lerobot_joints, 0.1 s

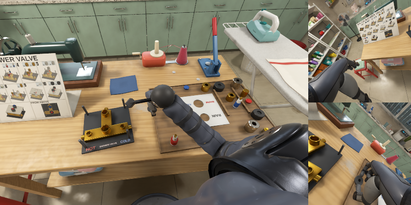R joints 11 23 -17 129 3 -102 39, 465 -225 75, 0 0 -100, 96 -28 0, 14, tips 17 26 107, 18 66 108, 7 45 64, -10 42 57, -22 41 52. L joints -36 62 85 133 85 -105 23, 291 466 314, 0 0 -100, -98 -18 0, 96, tips 15 12 123, 21 -106 124, 4 -106 125, -13 -107 122, -28 -104 102. Torso joints 646. Base. Head -30 50. Camera 117 -39 593, 56 -32 -77, -50 -87 0
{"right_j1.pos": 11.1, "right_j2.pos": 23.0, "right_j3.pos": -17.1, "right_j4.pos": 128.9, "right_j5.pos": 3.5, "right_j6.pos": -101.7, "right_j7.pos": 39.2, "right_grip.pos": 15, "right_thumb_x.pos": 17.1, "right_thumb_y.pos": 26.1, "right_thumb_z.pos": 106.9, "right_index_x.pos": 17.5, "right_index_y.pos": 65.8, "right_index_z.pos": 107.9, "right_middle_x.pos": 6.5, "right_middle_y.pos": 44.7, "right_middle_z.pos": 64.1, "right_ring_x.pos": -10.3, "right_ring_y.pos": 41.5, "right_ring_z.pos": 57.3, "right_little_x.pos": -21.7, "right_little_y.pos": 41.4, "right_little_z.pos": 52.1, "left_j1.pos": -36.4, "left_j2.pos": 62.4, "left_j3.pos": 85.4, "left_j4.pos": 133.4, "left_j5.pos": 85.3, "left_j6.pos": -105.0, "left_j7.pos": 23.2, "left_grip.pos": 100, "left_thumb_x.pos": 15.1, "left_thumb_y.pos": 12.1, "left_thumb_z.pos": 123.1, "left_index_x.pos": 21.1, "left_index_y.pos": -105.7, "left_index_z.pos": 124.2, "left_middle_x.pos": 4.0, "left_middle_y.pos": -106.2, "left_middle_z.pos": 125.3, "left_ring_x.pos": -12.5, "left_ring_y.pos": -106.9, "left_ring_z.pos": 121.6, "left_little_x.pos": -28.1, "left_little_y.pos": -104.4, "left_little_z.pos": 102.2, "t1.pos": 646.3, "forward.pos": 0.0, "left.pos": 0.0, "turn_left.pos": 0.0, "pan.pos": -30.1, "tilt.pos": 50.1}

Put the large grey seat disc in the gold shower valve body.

{"right_j1.pos": 16.6, "right_j2.pos": 16.8, "right_j3.pos": -24.6, "right_j4.pos": 127.7, "right_j5.pos": -2.3, "right_j6.pos": -107.7, "right_j7.pos": 41.3, "right_grip.pos": 0, "right_thumb_x.pos": 16.8, "right_thumb_y.pos": 28.2, "right_thumb_z.pos": 105.2, "right_index_x.pos": 18.4, "right_index_y.pos": 61.4, "right_index_z.pos": 106.5, "right_middle_x.pos": 6.5, "right_middle_y.pos": 44.8, "right_middle_z.pos": 64.1, "right_ring_x.pos": -10.5, "right_ring_y.pos": 41.7, "right_ring_z.pos": 57.2, "right_little_x.pos": -21.1, "right_little_y.pos": 40.5, "right_little_z.pos": 52.6, "left_j1.pos": -36.4, "left_j2.pos": 62.3, "left_j3.pos": 85.4, "left_j4.pos": 133.4, "left_j5.pos": 85.3, "left_j6.pos": -104.9, "left_j7.pos": 23.2, "left_grip.pos": 100, "left_thumb_x.pos": 15.0, "left_thumb_y.pos": 12.0, "left_thumb_z.pos": 123.1, "left_index_x.pos": 21.1, "left_index_y.pos": -105.7, "left_index_z.pos": 124.2, "left_middle_x.pos": 4.0, "left_middle_y.pos": -106.2, "left_middle_z.pos": 125.3, "left_ring_x.pos": -12.6, "left_ring_y.pos": -106.9, "left_ring_z.pos": 121.5, "left_little_x.pos": -28.2, "left_little_y.pos": -104.4, "left_little_z.pos": 102.2, "t1.pos": 646.3, "forward.pos": 0.0, "left.pos": 0.0, "turn_left.pos": 0.0, "pan.pos": -30.0, "tilt.pos": 50.1}
